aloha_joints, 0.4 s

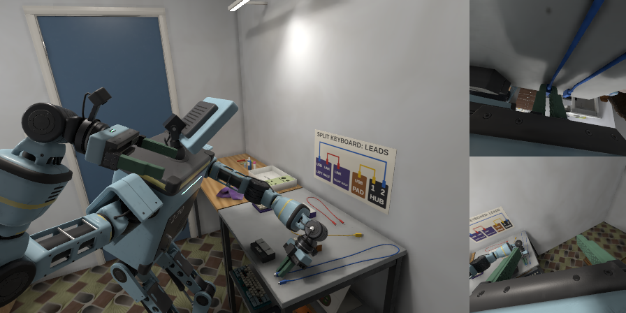R joints 65 98 31 112 -67 84 16, 345 -410 592, 86 29 -42, 33 -94 1, 110. L joints 96 -4 -77 32 -72 97 -114, 508 -30 16, -60 -38 -71, 53 -85 0, 8. Torso joints 400. Base. Camera 622 -805 738, -30 90 -31, 95 30 -7
[1.667, -0.069, -1.352, 0.554, -1.257, 1.697, -1.982, 0.07, 1.130, 1.708, 0.538, 1.959, -1.163, 1.459, 0.287, 1.00, 0.400, 0.000, 0.000, 0.000]

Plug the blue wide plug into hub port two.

[1.731, 0.034, -1.346, 0.825, -1.262, 1.688, -1.785, 0.00, 1.131, 1.707, 0.538, 1.959, -1.163, 1.459, 0.287, 1.00, 0.400, 0.000, 0.000, 0.000]
